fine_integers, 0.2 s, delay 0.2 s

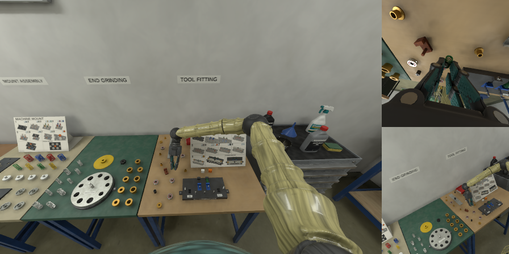R 708 -82 957, -44 21 -87, -43 -90 0, 15. Base. Head -17 36. Camera 135 -27 1700, 78 -24 -58, -29 -96 0
70836,-8248,95709,-28647,6384,7436,1453,0,0,0,-2988,6206

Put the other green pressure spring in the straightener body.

62811,-16081,95996,-29351,4976,7139,756,-17,1,-1,-2963,6205
